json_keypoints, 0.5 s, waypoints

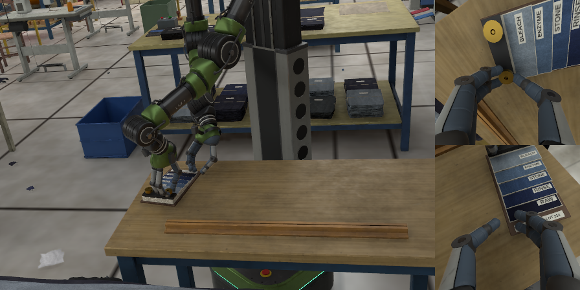R 418 149 889, 63 17 -76, 27 -96 1, 24, tips 0 -21 145, 12 20 147, -12 20 146. L 578 211 906, 4 0 -100, -98 -17 -4, 15, tips 0 17 145, 12 -16 146, -12 -15 145. Base. Camera 1219 1368 1670, -53 -73 -44, -77 63 -12
{"right": {"points": [343.3, 129.0, 979.9, 412.5, 170.7, 888.5, 424.4, 128.2, 888.7], "thumb": [0.0, -21.1, 145.4], "index": [11.5, 20.0, 147.0], "middle": [-11.5, 20.3, 146.4]}, "left": {"points": [573.6, 210.9, 1025.6, 560.9, 207.8, 905.0, 595.6, 213.8, 906.3], "thumb": [0.0, 16.7, 144.6], "index": [11.5, -16.0, 146.2], "middle": [-11.5, -15.4, 145.5]}, "base": [0.0, 0.0, 0.000]}

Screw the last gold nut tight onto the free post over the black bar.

{"right": {"points": [342.3, 127.4, 975.3, 410.3, 170.7, 883.5, 423.0, 125.8, 883.5], "thumb": [0.0, -21.4, 145.5], "index": [11.5, 19.9, 147.0], "middle": [-11.5, 24.3, 148.6]}, "left": {"points": [578.5, 214.9, 1026.8, 575.7, 222.2, 906.6, 585.1, 203.7, 907.0], "thumb": [0.0, 8.1, 141.6], "index": [11.5, -9.0, 144.1], "middle": [-11.5, -9.6, 143.5]}, "base": [0.2, -0.2, 0.000]}
